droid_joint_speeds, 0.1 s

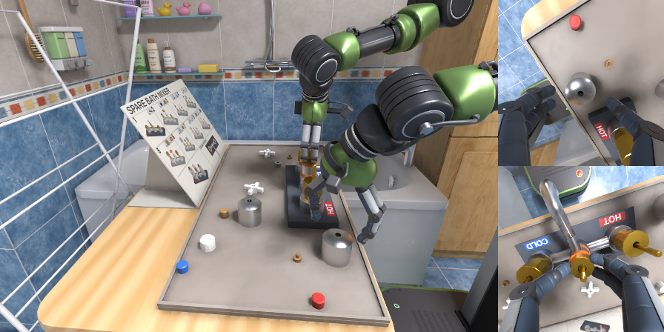R joints -30 27 53 -27 -104 -49, 528 -8 126, 1 6 -100, 20 98 6, 26, tips 0 -22 144, 12 20 146, -12 21 146. L joints 6 -3 85 30 -53 130, 495 221 92, 0 0 -100, 85 -53 0, 74, tips 0 46 145, 12 -45 146, -12 -45 147. Torso joints 832. Base. Camera 606 650 406, 11 -90 -43, -99 -11 -3

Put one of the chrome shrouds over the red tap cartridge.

[0.18, 0.21, -0.36, 1.14, -0.23, 1.98, 0.91, 0.000, 0.000, 0.000, 0.000, 0.000, 0.000, 0.000, 0.000, 0.000, 0.00, 0.00, 0.00, 0.00, 0.00, 0.00, 0.41, 0.000, 0.000, 0.000, 0.000, 0.000, 0.000, 0.000, 0.000, 0.000, 0.000, 0.000, 0.000, 0.00]
